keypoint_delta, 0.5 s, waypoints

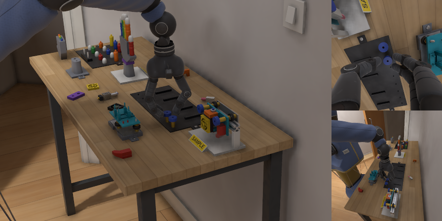R -30 710 1527, 0 100 0, -100 0 -8, 28, tips 0 -26 177, 15 24 178, -15 24 178. Base. Camera 759, -2 42 91, 100 5 0

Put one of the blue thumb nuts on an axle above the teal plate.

R500506500493500500508500501t500504500i500496500m500496500 B500500500
